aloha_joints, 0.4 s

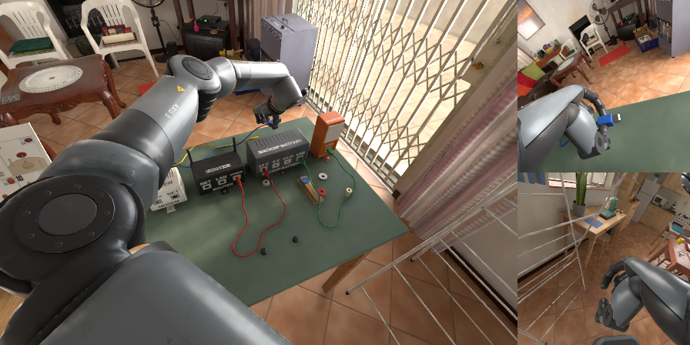R joints 92 85 -79 123 -92 115 -8, 415 -268 284, 28 -2 -96, -40 -91 -9, 7, tips 17 30 107, 25 63 109, 6 44 75, -13 40 67. L joints 78 49 -100 41 -106 64 -79, 708 414 64, 11 -3 -99, -18 -98 1, 3, tips 17 -31 106, 25 -58 109, 6 -44 63, -13 -42 56. Torso joints 664. Base. Head 35 50. Camera 113 44 614, 53 37 -77, 57 -82 0
[1.359, 0.851, -1.751, 0.720, -1.855, 1.124, -1.373, 0.03, 0.017, -0.031, 0.106, 0.025, -0.058, 0.109, 0.006, -0.044, 0.063, -0.013, -0.042, 0.056, 1.604, 1.491, -1.385, 2.152, -1.609, 2.002, -0.140, 0.08, 0.017, 0.030, 0.107, 0.025, 0.063, 0.109, 0.006, 0.044, 0.075, -0.013, 0.040, 0.067, 0.664, 0.000, 0.000, 0.000, 0.611, 0.874]

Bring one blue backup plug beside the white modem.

[1.373, 0.869, -1.752, 0.744, -1.853, 1.142, -1.366, 0.00, 0.020, -0.040, 0.103, 0.024, -0.046, 0.101, 0.006, -0.045, 0.063, -0.013, -0.043, 0.056, 1.604, 1.492, -1.385, 2.154, -1.608, 2.002, -0.139, 0.08, 0.017, 0.029, 0.107, 0.025, 0.063, 0.109, 0.006, 0.044, 0.075, -0.013, 0.040, 0.066, 0.664, 0.000, 0.000, 0.000, 0.610, 0.874]
